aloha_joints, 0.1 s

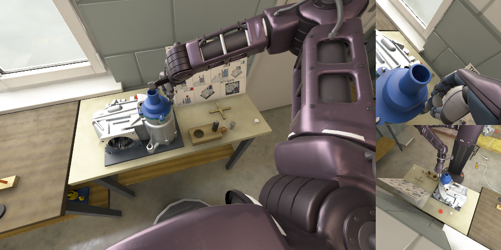R joints 111 40 -119 118 58 -59 84, 507 -95 962, 0 1 -100, 99 10 0, 15, tips 7 25 103, 21 50 104, 6 55 105, -8 33 52, -18 33 47. Torso joints 638. Base. Head -20 57. Camera 117 -26 1347, 52 -19 -83, -34 -94 0
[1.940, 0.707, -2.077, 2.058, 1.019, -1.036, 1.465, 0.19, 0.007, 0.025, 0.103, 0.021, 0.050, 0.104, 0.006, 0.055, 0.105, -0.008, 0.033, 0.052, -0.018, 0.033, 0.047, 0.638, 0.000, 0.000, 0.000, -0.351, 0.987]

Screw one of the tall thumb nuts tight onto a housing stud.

[1.980, 0.537, -2.124, 2.014, 1.105, -1.298, 1.946, 0.00, 0.017, 0.052, 0.093, 0.017, 0.039, 0.101, 0.005, 0.039, 0.099, -0.008, 0.033, 0.051, -0.018, 0.033, 0.045, 0.639, 0.000, 0.000, 0.000, -0.351, 0.987]
